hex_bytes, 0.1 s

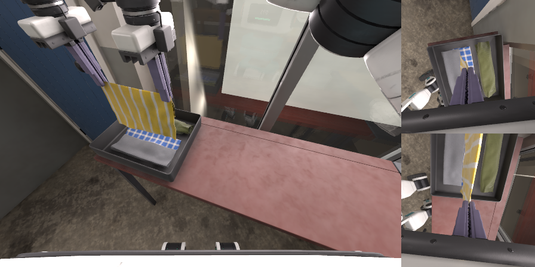R -96 212 326, 4 100 8, 35 -9 93, 2. L -320 212 410, 4 100 8, 35 -9 93, 2. Base. Head 0 49. Camera 1281, 0 75 66, 100 0 0

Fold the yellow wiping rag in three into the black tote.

7FD7FA805800800800FFF7FF80C801800800800FFF800800806800800
